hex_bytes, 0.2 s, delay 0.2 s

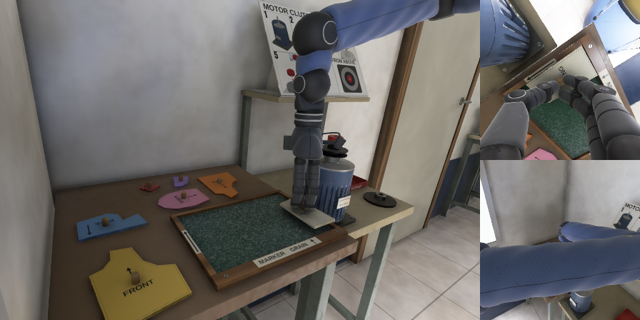R 163 284 562, 4 100 -7, -9 -6 -99, 1, tips 0 -13 177, 15 14 179, -15 8 176. Camera 337, 2 32 95, 100 -6 0

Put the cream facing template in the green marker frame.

8037FD812800800800FFF800800800800800800800800800
